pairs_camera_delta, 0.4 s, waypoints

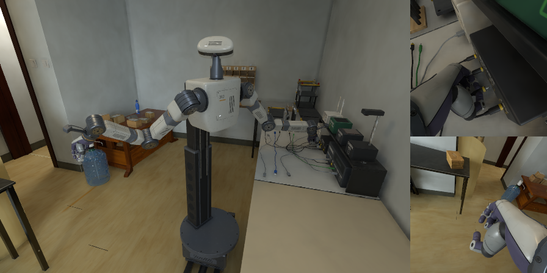R -606 114 971, -20 97 13, -77 -24 59, 11, tips 17 28 106, 17 66 108, 7 43 74, -10 40 66, -21 39 59. L 876 87 1597, 31 95 8, -34 18 -92, 0, tips 18 -35 106, 19 -55 109, 7 -45 62, -10 -43 56, -22 -42 50. Base. Camera 719, -1 -92 -39

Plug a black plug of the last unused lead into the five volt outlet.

R: position x=+0 y=+0 z=+0 rotation rx=+0.1 ry=+0.1 rz=+0.1 grip=+1 thumb thumb_x=+0 thumb_y=+0 thumb_z=+0 index index_x=+0 index_y=+0 index_z=+0 middle middle_x=+0 middle_y=+0 middle_z=+0 ring ring_x=+0 ring_y=+0 ring_z=+0 little little_x=+0 little_y=+0 little_z=+0 | L: position x=+5 y=+0 z=+0 rotation rx=+2.2 ry=-2.3 rz=+5.5 thumb thumb_x=+1 thumb_y=-16 thumb_z=-9 index index_x=+4 index_y=+17 index_z=-11 middle middle_x=+0 middle_y=+0 middle_z=+0 ring ring_x=+0 ring_y=+0 ring_z=+0 little little_x=+0 little_y=-1 little_z=-1 | base forward=+0 left=+0 turn_left=+0.0
